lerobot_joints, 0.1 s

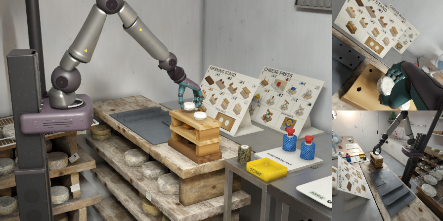R joints 15 32 25 108 -18 8 0, 573 88 206, 0 0 -100, 94 34 0, 48, tips 15 15 124, 21 78 125, 4 79 125, -13 73 122, -28 75 109. Torso joints 838. Base. Camera 156 -1744 768, 16 94 -30, 99 -17 0
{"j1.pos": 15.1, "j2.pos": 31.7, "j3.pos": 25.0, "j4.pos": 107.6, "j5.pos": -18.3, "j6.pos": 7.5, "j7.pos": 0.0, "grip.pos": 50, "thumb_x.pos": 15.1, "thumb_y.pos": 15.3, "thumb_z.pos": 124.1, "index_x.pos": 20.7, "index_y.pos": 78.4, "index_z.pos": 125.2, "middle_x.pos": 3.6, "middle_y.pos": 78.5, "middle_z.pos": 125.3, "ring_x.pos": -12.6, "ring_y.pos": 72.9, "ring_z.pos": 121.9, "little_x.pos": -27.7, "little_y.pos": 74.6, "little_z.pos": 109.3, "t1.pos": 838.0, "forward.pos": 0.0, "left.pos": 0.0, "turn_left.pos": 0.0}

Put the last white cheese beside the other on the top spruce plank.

{"j1.pos": 15.0, "j2.pos": 32.7, "j3.pos": 24.3, "j4.pos": 107.7, "j5.pos": -18.6, "j6.pos": 6.3, "j7.pos": -0.2, "grip.pos": 35, "thumb_x.pos": 16.0, "thumb_y.pos": 23.2, "thumb_z.pos": 123.5, "index_x.pos": 20.4, "index_y.pos": 74.1, "index_z.pos": 124.6, "middle_x.pos": 3.8, "middle_y.pos": 75.2, "middle_z.pos": 124.3, "ring_x.pos": -12.6, "ring_y.pos": 72.8, "ring_z.pos": 122.0, "little_x.pos": -27.6, "little_y.pos": 74.4, "little_z.pos": 109.3, "t1.pos": 838.1, "forward.pos": -0.1, "left.pos": -0.1, "turn_left.pos": 0.0}
